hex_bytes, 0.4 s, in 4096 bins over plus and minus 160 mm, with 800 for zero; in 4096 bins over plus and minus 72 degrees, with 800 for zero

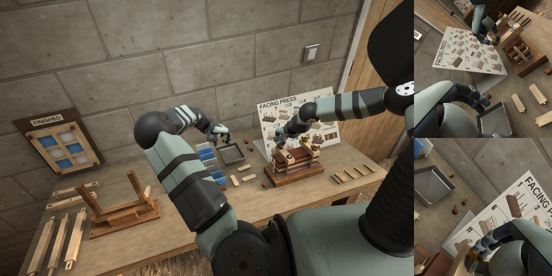R 252 612 700, 0 100 1, -15 -1 99, 7, tips 11 28 104, 20 45 105, 5 50 105, -8 36 47. L 0 560 675, 0 100 0, -82 0 -57, 41, tips 13 -12 105, 20 -66 105, 5 -66 105, -8 -34 55. Base. Camera 779, -7 61 79, 99 12 0

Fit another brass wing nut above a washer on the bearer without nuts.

7FC7FD7FD80480382DFFF7FD7F48088008008008008008008008008008308167D98008008007C8800800800800800800800800800800800800800800800
